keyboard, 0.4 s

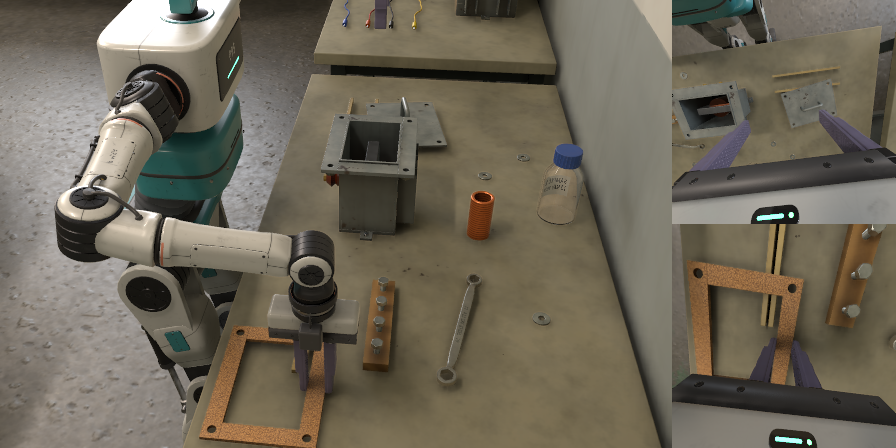R -34 877 780, 1 100 4, 99 0 -12, 28. L 98 550 1534, 0 100 0, 10 0 99, 128. Base. Camera 1784, 0 59 81, 100 0 0

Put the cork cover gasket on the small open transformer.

R> d1 r28 w4 x28
